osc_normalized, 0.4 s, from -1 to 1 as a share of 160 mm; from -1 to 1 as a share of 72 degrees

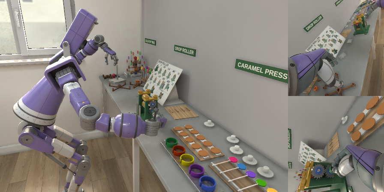R 537 -369 84, 1 100 0, 89 -1 -45, 0, tips 15 41 122, 23 54 124, 6 53 123, -10 40 59. L 426 341 249, 0 0 -100, -80 61 0, 54, tips 15 -12 125, 24 -82 125, 6 -82 125, -10 -40 66. Base. Camera 111 -1348 592, 32 88 -35, 94 -34 1

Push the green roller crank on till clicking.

[0.005, -0.337, 0.046, 0.000, 0.000, 0.000, 0.38, -0.004, -0.097, 0.014, 0.006, 0.078, 0.004, 0.000, 0.065, 0.006, 0.000, 0.005, 0.034, 0.272, -0.235, -0.224, -0.051, 0.029, 0.295, -0.99, -0.001, 0.092, -0.002, 0.000, -0.087, 0.001, 0.000, -0.092, 0.001, 0.000, 0.000, 0.000, 0.000, 0.003, 0.001]
